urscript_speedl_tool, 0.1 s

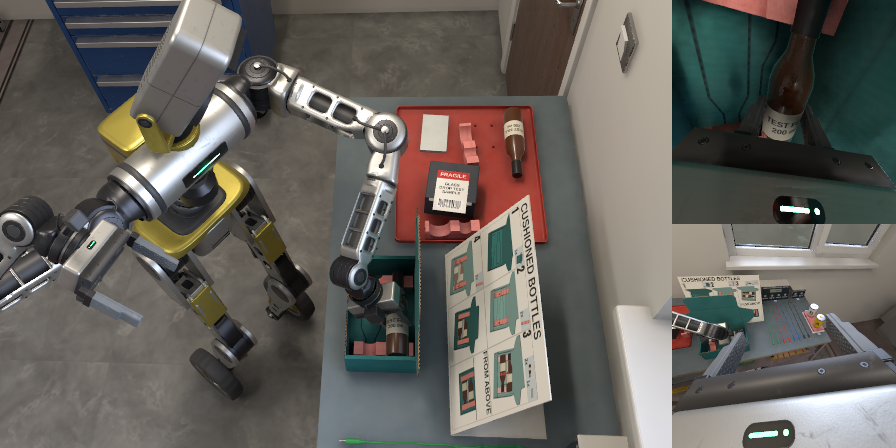R -342 903 446, 84 40 -37, -24 -34 -91, 110. L 32 1396 592, 46 88 -14, 88 -47 -6, 46. Base. Camera 1438, -6 85 52, 100 7 0

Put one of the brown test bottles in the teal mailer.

speedl(in_tool([0.000, 0.000, 0.000, 0.00, 0.00, 0.00]), a=5) # right
rq_move(0) # right
speedl(in_tool([-0.003, -0.003, 0.006, 0.00, 0.00, 0.00]), a=5) # left
rq_move(125) # left
set_base([0.000, 0.000, 0.00])
